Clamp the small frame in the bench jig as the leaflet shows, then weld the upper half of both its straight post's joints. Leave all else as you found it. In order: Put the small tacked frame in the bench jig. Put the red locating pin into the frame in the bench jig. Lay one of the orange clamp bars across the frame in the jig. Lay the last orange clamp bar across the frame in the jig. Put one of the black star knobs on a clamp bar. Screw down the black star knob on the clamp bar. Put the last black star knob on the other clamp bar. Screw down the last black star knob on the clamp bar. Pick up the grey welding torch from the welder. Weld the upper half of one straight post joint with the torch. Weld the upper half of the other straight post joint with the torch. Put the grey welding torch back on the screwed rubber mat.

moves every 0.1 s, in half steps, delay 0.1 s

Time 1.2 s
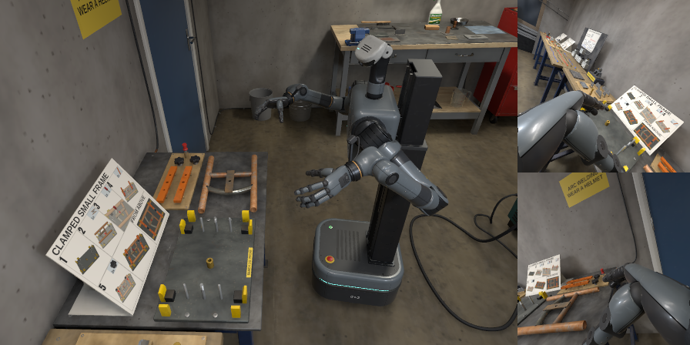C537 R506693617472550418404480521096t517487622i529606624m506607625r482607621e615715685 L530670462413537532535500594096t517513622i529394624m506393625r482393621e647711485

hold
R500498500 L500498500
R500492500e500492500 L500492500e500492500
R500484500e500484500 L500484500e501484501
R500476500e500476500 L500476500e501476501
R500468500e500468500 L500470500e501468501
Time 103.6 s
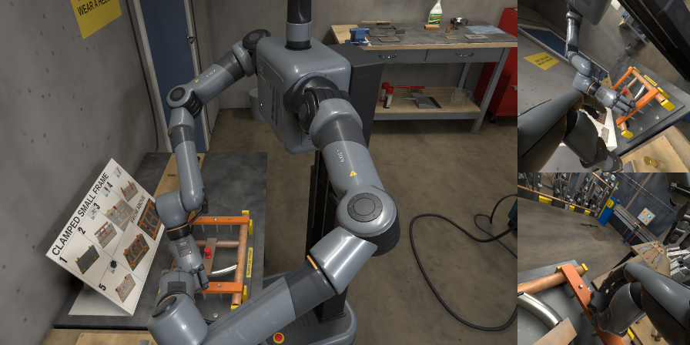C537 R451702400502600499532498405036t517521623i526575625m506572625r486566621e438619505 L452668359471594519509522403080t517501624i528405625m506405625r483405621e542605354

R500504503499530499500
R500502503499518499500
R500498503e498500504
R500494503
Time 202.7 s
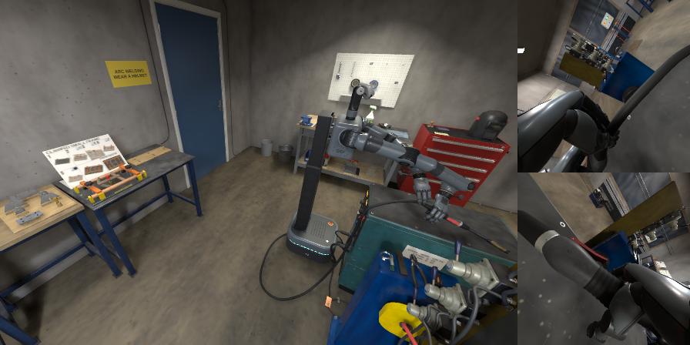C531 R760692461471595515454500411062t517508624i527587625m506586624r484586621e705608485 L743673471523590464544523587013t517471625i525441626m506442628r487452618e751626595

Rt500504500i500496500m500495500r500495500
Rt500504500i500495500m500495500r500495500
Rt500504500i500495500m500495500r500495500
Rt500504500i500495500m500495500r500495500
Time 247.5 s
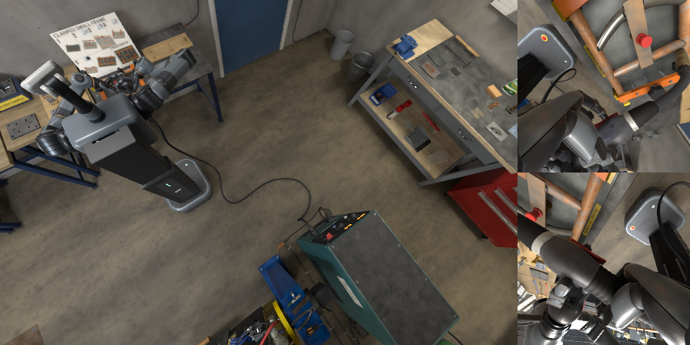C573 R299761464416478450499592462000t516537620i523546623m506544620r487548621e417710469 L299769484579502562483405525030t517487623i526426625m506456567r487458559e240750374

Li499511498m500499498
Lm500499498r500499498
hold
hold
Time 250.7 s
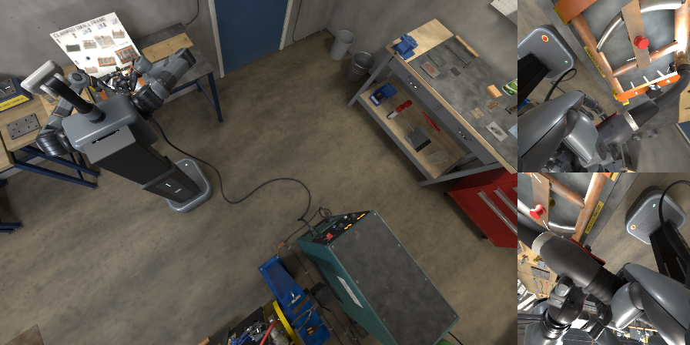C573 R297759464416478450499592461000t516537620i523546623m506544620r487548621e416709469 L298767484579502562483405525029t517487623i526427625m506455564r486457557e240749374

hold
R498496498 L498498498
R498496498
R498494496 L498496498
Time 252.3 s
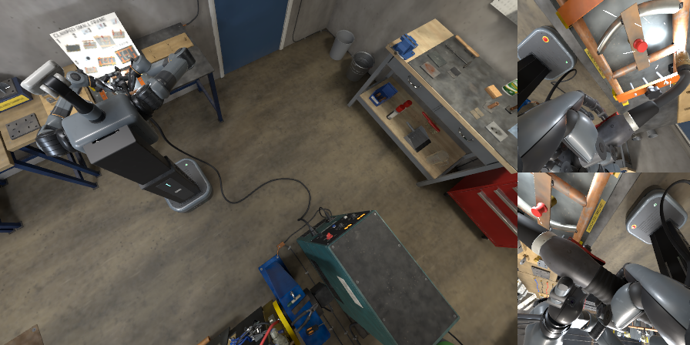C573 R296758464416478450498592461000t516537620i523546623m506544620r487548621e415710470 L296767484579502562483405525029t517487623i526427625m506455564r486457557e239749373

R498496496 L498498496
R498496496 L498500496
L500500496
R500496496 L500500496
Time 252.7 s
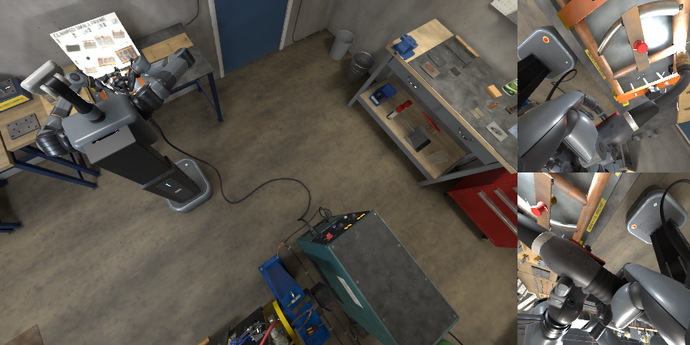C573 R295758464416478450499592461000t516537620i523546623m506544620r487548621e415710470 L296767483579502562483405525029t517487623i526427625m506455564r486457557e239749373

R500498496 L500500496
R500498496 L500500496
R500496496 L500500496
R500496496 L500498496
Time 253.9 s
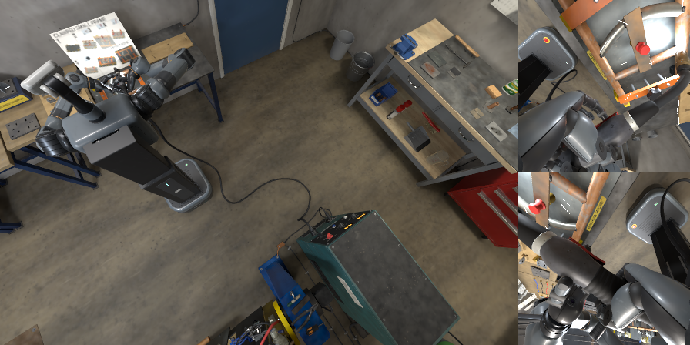C573 R294759462416478450498592461000t516537620i523546623m506544620r487548621e415711470 L295768482579502562483405525029t517487623i526427625m506455564r486457557e238749372

R500498496
L502500496
R502498496
R500498496 L500500496
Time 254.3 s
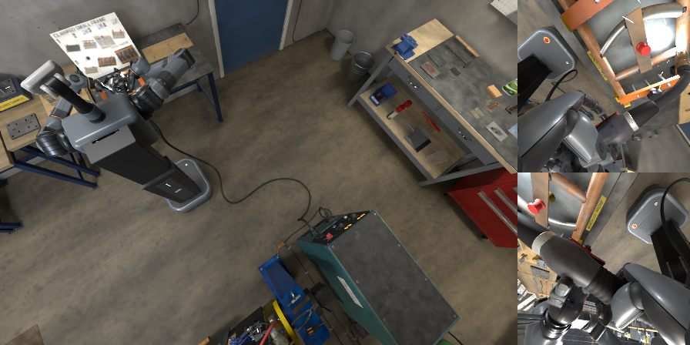C573 R294759462416478450498592461000t516537620i523546623m506544620r487548621e415711470 L295768482579502562483405525029t516487623i526427625m506455564r486457557e238750371

hold
L500500496
R500498496 L500500496
hold
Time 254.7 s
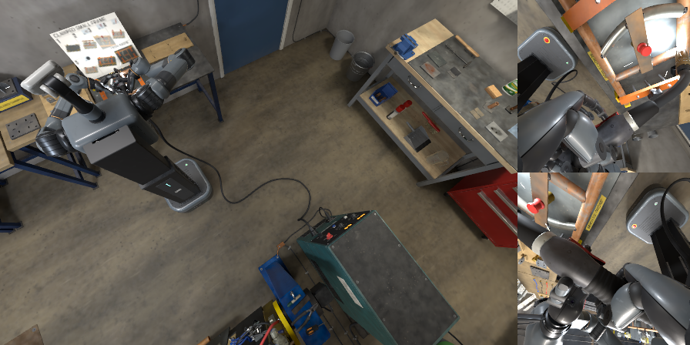C573 R294760462416478450498592461000t516537620i523546623m506544620r487548621e415711470 L295768481579502562483405525029t516487623i526427625m506455564r486457557e238750371

hold
L502500498
R500498498
L500500498
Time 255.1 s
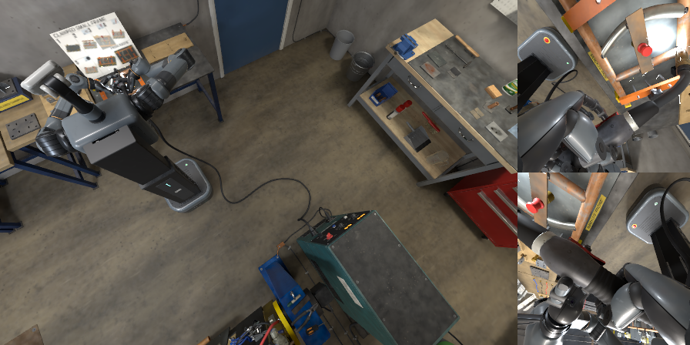C573 R294760461416478450498592461000t516537620i523546623m506544620r487548621e414711470 L295768481579502562483405525029t516487623i526427625m506455564r486457557e238750371

R500498498 L500500496
R500498496 L500500496
L500500496
R500498496
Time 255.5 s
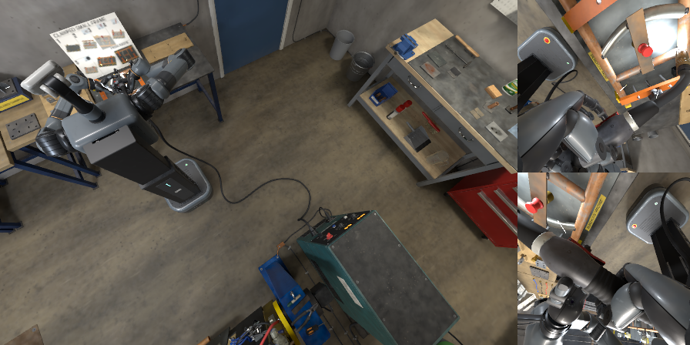C573 R294760461416478450498592462000t516537620i523546623m506544620r487548621e414711470 L294769481579502562483405525029t516487623i526427625m506455564r486457557e238750370

Re494494503 L500500498
R500498498 L500500498
L500500498
L502500498
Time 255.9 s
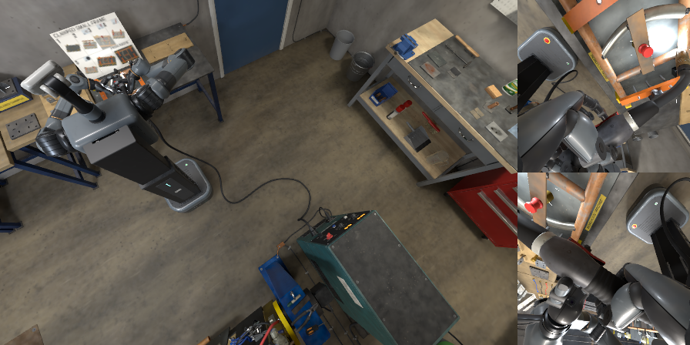C573 R294760461416478450498592462000t516537620i523546623m506544620r487548621e414711470 L294769481579502562483405525029t516487623i526427625m506455564r486457557e238750370

L502500498
R502498498 L502500498
R500498498
L500500498t500492500i499508499
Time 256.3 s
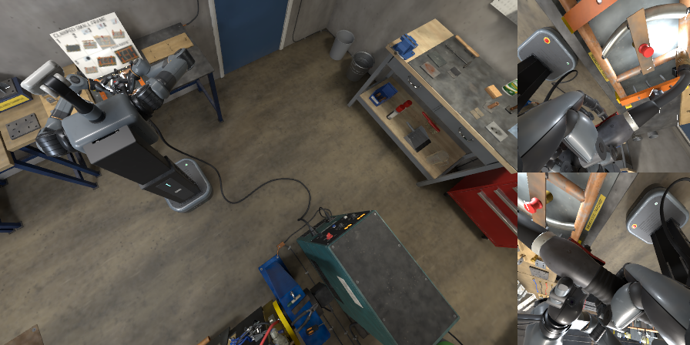C573 R294761461416478450498592461000t516537620i523546623m506544620r487548621e414711470 L295769481579502562483405525029t516487623i526427625m506455564r486457557e238750370

Lt500497500i500503500
Lt500501500i500499500
hold
Lt500501500i500500499
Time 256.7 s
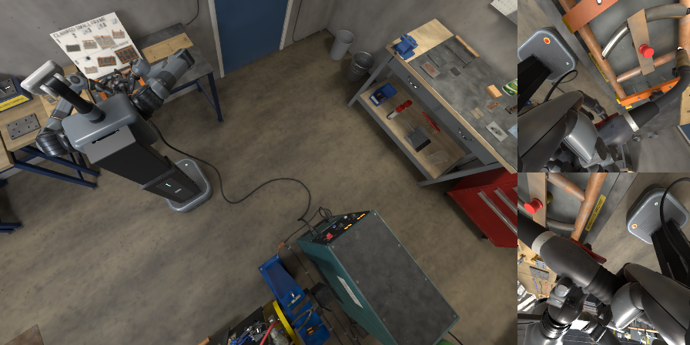C573 R294761461416478450499592462000t516537620i523546623m506544620r487548621e414711470 L294770481579502562483405525033t516489623i526424625m506455564r486457557e238750370

Lt500502500i500500499
Lt500504500i500497500m500500501
Lt500509500i501488500m500501505r500502504
Lt501510500i502483500m500502507r500501505
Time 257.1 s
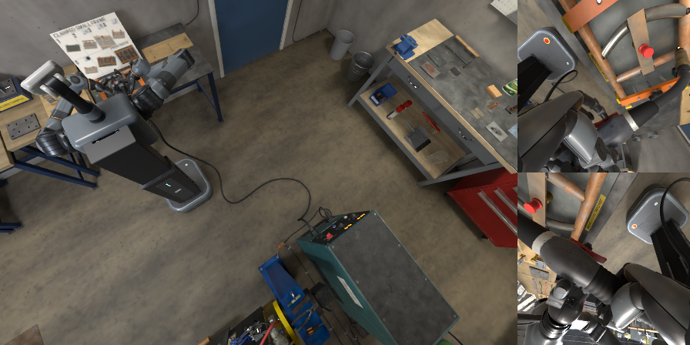C573 R294761461416478450499592462000t516537620i523546623m506544620r487548621e414711470 L294769481579502562483405525039t516493624i527419625m506455565r486457558e238750370

Lt501506500i501489500m500501507r500501505
Lm500500506r500501505
Li500501500r500501504
Lr500501504
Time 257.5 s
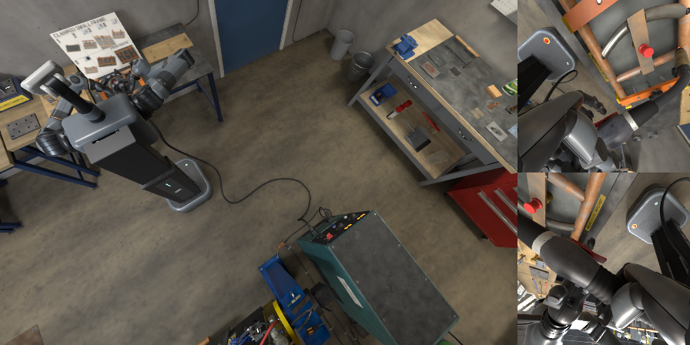C573 R294761461416478450499592461000t516537620i523546623m506544620r487548621e414711470 L294769481579502562483405525051t517499623i528408625m506457574r487459565e238750370

Lm500500501
hold
hold
L502498496
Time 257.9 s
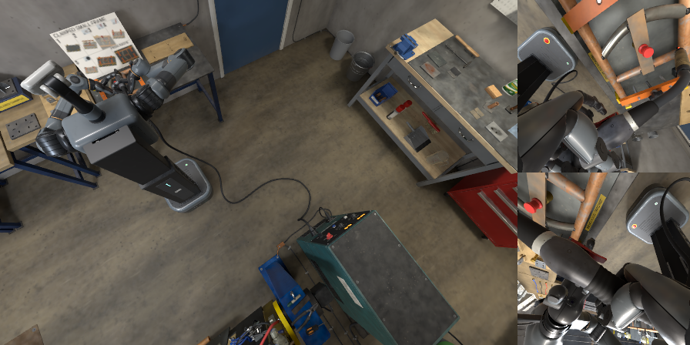C573 R294761461416478450499592461000t516537620i523546623m506544620r487548621e414711470 L294769481579502562483405525050t517499623i528409625m506457575r487460567e238750370

R501490494 L501492494
R503484492 L503488494
R507476489 L507478489
R508468485 L509470487
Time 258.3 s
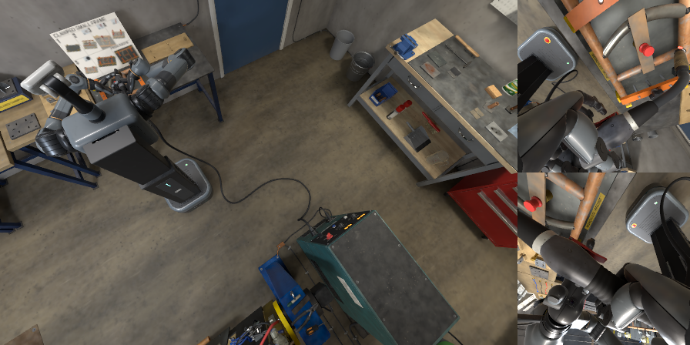C573 R295758460416478450499592461000t516537620i523546623m506544620r487548621e416710470 L295767480579502562483405525050t517499623i528409625m506457575r487460567e237749369

R508466485 L508470485
R506470485 L511474487
R505476489 L507480489
R503484494e502486500 L503486494e498498496
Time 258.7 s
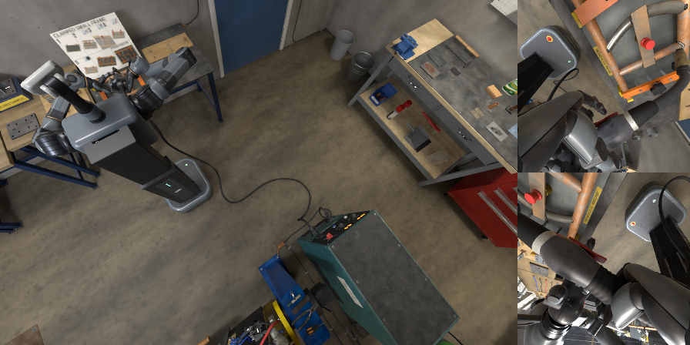C573 R296753457416478450499592462000t516537620i523546623m506544620r487548621e418707468 L297761477578502562483405525050t517499623i528409625m506457575r487460567e236748368

Re500488500
hold
R500496498
hold
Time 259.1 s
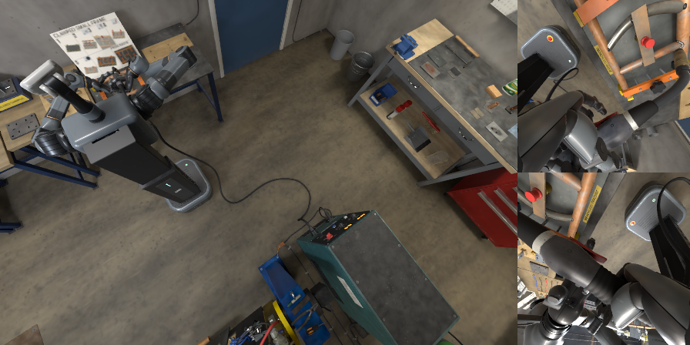C573 R296752457416478450499592461000t516537620i523546623m506544620r487548621e418706468 L297761477579502562483405525050t517499623i528409625m506457575r487460567e236748368

hold
hold
hold
hold
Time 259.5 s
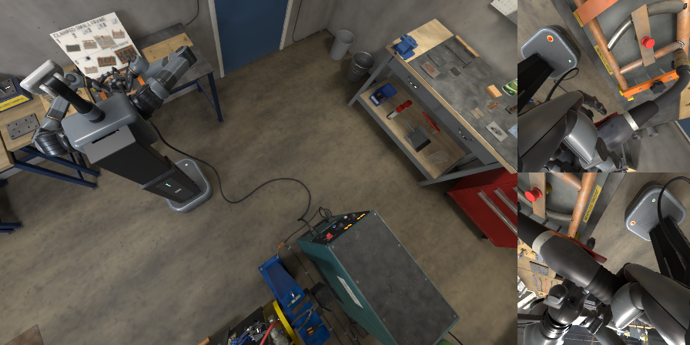C573 R296752457416478450499592461000t516537620i523546623m506544620r487548621e418706468 L297761477579502562483405525050t517499623i528409625m506457575r487460567e236748368

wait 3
R500500500 L498502500
R498504500 L496506502
R494510503 L494512505
R491514507 L493518505
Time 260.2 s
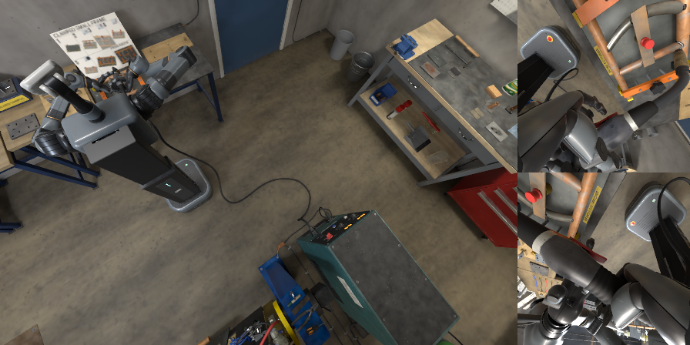C573 R296753457416478450499592461000t516537620i523546623m506544620r487548621e417707469 L296762478579502562483405525050t517499623i528409625m506457575r487460567e236748369

R491516509 L491520507
R491516507 L493518507
R494512505 L494514505
R496506500t503523491 L498508502
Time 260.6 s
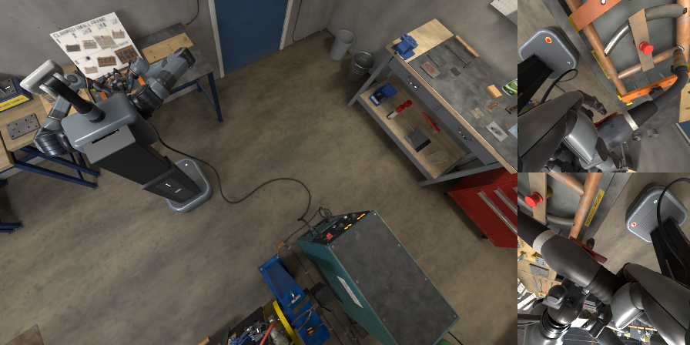C573 R294757460416478450499592461000t516537620i523546623m506544620r487548621e415710470 L294766479579502562483405525050t517499623i528409625m506457575r487460567e237749369

R498500500
L500500498
hold
hold
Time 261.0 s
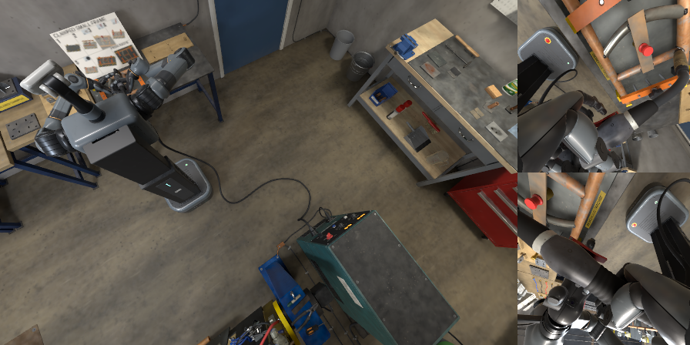C573 R294758460416478450499592461000t516537620i523546623m506544620r487548621e415710470 L294767480579502562483405525050t517499623i528409625m506457575r487460567e237749369

hold
Lt500496500i500505500
Lt500495500i499506500
Lt500495500i500506500
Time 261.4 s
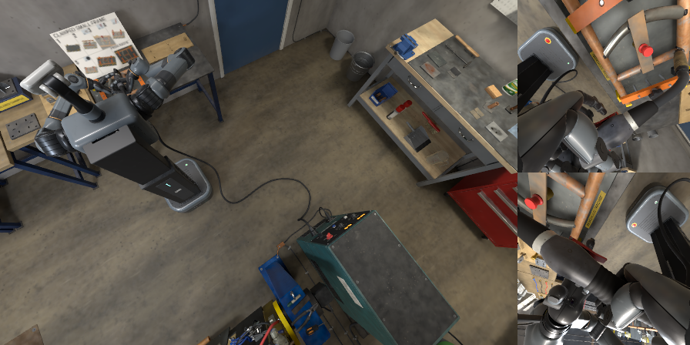C573 R294758460416478450499592461000t516537620i523546623m506544620r487548621e415710470 L294767480579502562483405525047t517497623i527411625m506457575r487460567e237749369

Lt500495500i500506500
Lt500495500i500506500
Li500505500
Lt500497500i500505500
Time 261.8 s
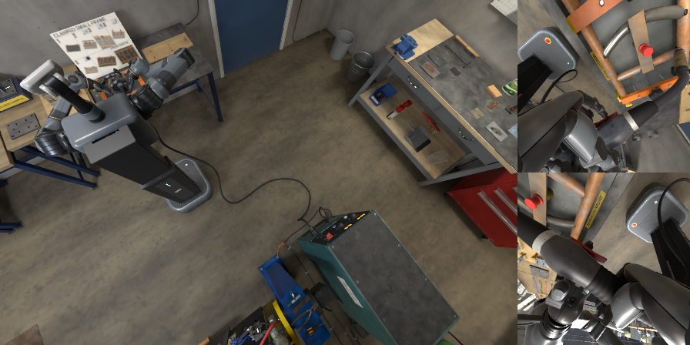C573 R294758460416478450499592461000t516537620i523546623m506544620r487548621e415710470 L294767480579502562483405525037t517491623i527419625m506457575r487460567e237749369

Lt500497500i500505500
Lt500497500i500505500
Lt500497500i500499500
Lt500501500i500500501
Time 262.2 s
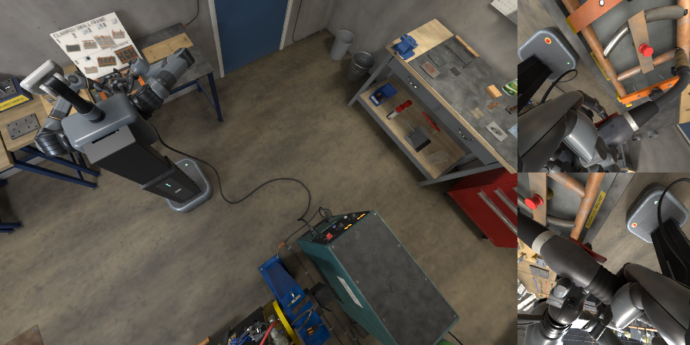C573 R294758460416478450499592461000t516537620i523546623m506544620r487548621e415710470 L294767480579502562483405525032t517489623i526423625m506457575r487460567e237749369

Lt500497500i500504500m500500499r500500499
Lt500496500i500506499m500500497r500500497
Lt500495500i500506499
Lt500495500m500500497r500500497
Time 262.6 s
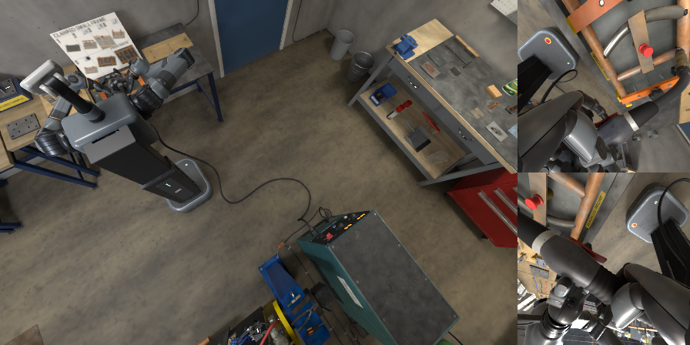C573 R294758460416478450499592461000t516537620i523546623m506544620r487548621e415710470 L294767480579502562483405525031t517488624i526424625m506456573r487460565e237749369

Lm500500497r500500497
Lm500500497
Lr500499498
R500498498 L500500498
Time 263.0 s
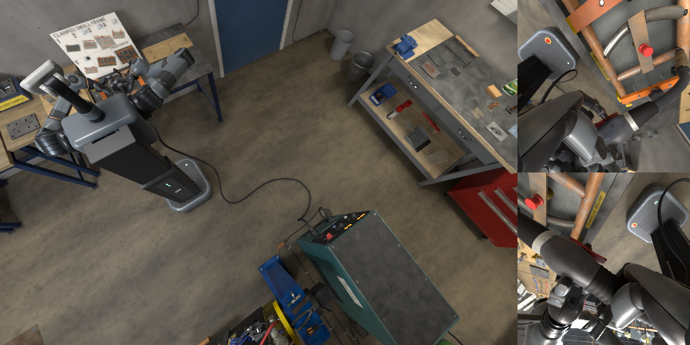C573 R294758460416478450499592461000t516537620i523546623m506544620r487548621e415710470 L294767480579502562483405525031t517487624i526424625m506456569r487459561e237749369

R500502500 L500504500
R500504502 L500506502
R498504502 L500508502
R498504500 L498506500
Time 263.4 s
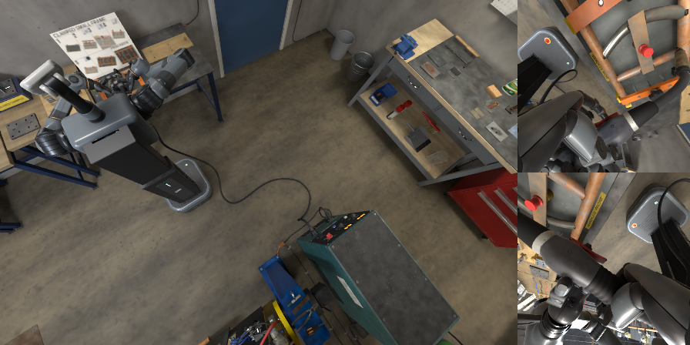C573 R293760461416478450499592461000t516537620i523546623m506544620r487548621e414711470 L294768480579502562483405525031t517487624i526424625m506456569r487459561e238750370

R500502500 L500504500
hold
hold
R500496498 L500498498
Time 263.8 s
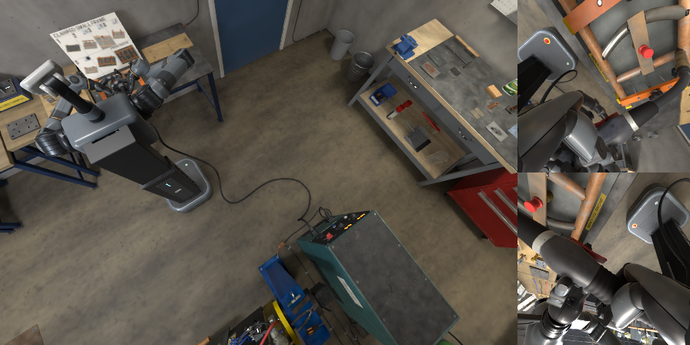C573 R293760461416478450499592461000t516537620i523546623m506544620r487548621e414711470 L294769481579502562483405525031t517487624i526424625m506456569r487459561e238750370

hold
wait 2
Lt501492499i499509499m500499499r500500499
Lt501490499i499511498m500500497r500499498
Lt501489499i499511498m500500497r500499497
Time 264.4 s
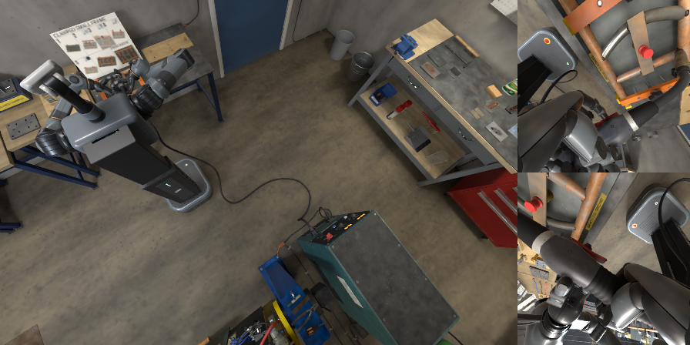C573 R293760461416478450499592461000t516537620i523546623m506544620r487548621e414711471 L294769481579502562483405525030t517487624i526425625m506456568r487459560e238750370

Lt501489499i499511498m500500497
Lt500492499i499508499
Lt500497500i500502500m500500501r500500501
Lt500501500i500499500
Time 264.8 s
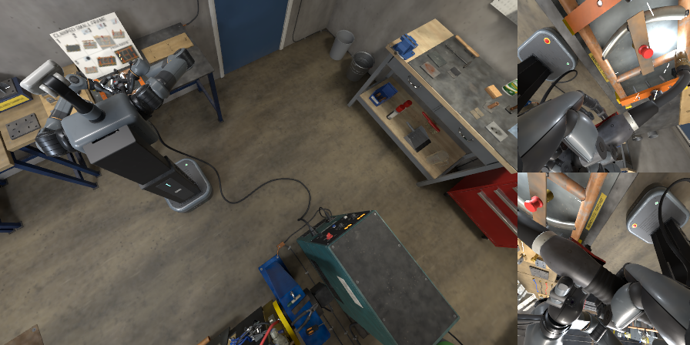C573 R293760461416478450499592461000t516537620i523546623m506544620r487548621e414711471 L294769481579502562483405525029t517486623i526426625m506456565r487458558e238750370

Lt500501500i500499500
Lt500502500i500499500
Lt500502500i500499500
Lt500505500i500494500m500500502r500501502
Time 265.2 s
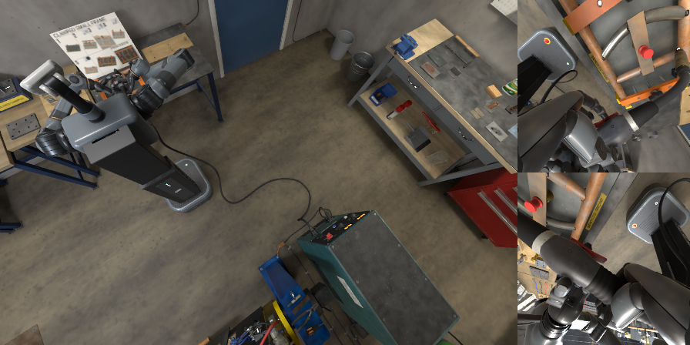C573 R293760461416478450499592461000t516537620i523546622m506544620r487548621e414711471 L294769481579502562483405525033t517489624i526422625m506456566r487458559e238750370

Lt500510500i501487500m500500505r500501504
Lt500509500i501487500m500500506r500501505
Li501492500m500500505r500501505
Li500498500m500500504
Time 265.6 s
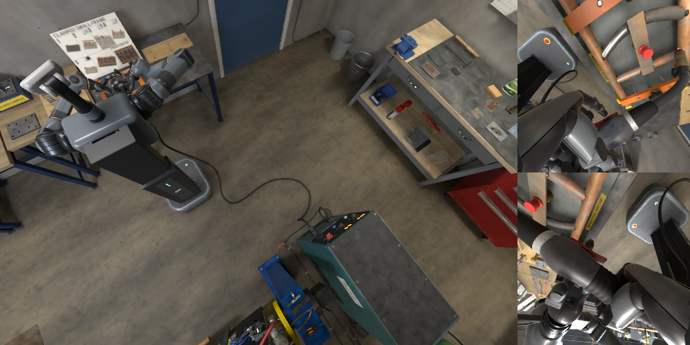C573 R293760461416478450499592461000t516537620i523546622m506544620r487548621e414711471 L294769481579502562483405525049t517498624i528409625m506456572r487459563e238750370

Lr500501502
hold
Lr500500501
hold
